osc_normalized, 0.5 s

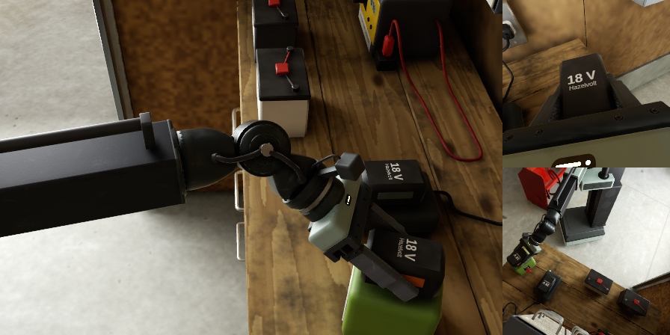R 664 709 131, 77 30 -57, 44 -89 13, 66. Camera 819 244 784, -48 51 -72, 73 68 0

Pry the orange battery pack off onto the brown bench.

[0.004, -0.002, 0.138, 0.108, -0.140, -0.003, -0.13]
